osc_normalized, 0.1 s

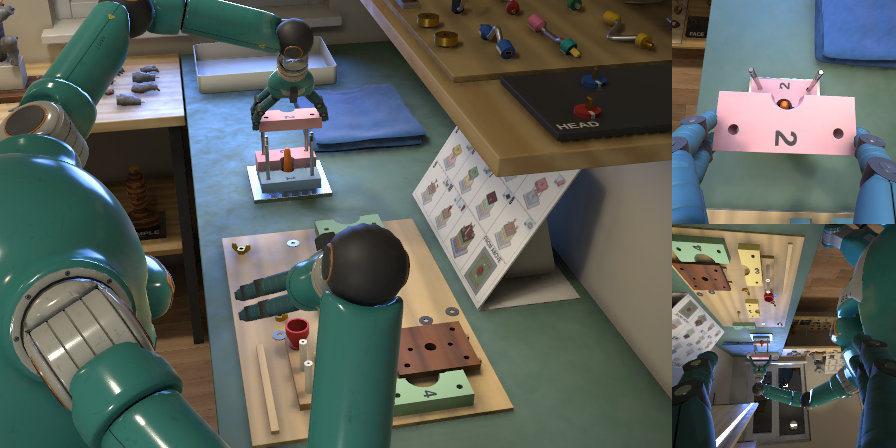R 302 -243 332, 8 76 -64, -100 10 -1, 126, tips 0 -75 146, 12 74 147, -12 74 147. L 570 534 181, 10 47 -88, 97 -23 -1, 125, tips 0 74 145, 12 -68 146, -12 -68 146. Base. Camera 27 -945 877, 34 78 -52, 91 -40 0

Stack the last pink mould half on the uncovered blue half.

[0.000, 0.000, 0.000, 0.000, 0.000, 0.000, -1.00, 0.000, 0.000, 0.000, 0.000, 0.000, 0.000, 0.000, 0.000, 0.000, 0.001, 0.012, -0.022, 0.000, 0.000, 0.000, -0.74, 0.000, 0.000, 0.000, 0.000, 0.000, 0.000, 0.000, 0.000, 0.000, 0.000, 0.000, 0.000]
